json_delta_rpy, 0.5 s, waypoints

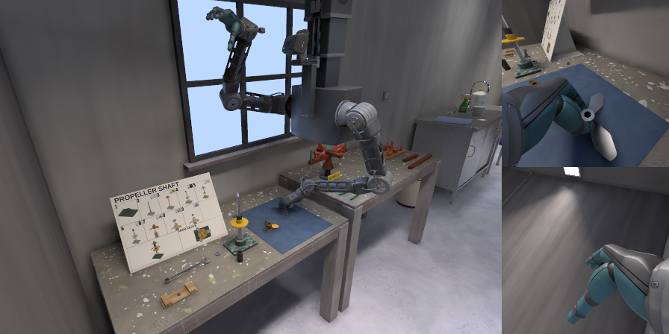R 566 4 936, 70 42 -57, 56 18 81, 96, tips 15 -12 123, 21 106 124, 4 106 125, -13 107 122. L 137 -116 26, -13 -47 -87, -96 28 0, 14, tips 15 -27 125, 15 -69 126, 6 -44 75, -10 -40 66. Base. Camera 1126 895 851, -55 -74 -37, -79 61 -3

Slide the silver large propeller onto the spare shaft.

{"right": {"position": {"x": -0.1, "y": 0.0, "z": 0.1}}, "left": {"position": {"x": 0.5, "y": 0.0, "z": 11.6}, "rotation": {"roll": 0.0, "pitch": -0.1, "yaw": 0.4}, "grip": 0.00, "thumb": {"thumb_x": 1.1, "thumb_y": -15.0, "thumb_z": -4.4}, "index": {"index_x": 3.2, "index_y": 18.1, "index_z": -5.0}, "middle": {"middle_x": 0.1, "middle_y": -0.1, "middle_z": -5.4}, "ring": {"ring_x": 0.0, "ring_y": 0.0, "ring_z": -5.6}}, "base": {"forward": 0.5, "left": 0.0, "turn_left": 0.0}}
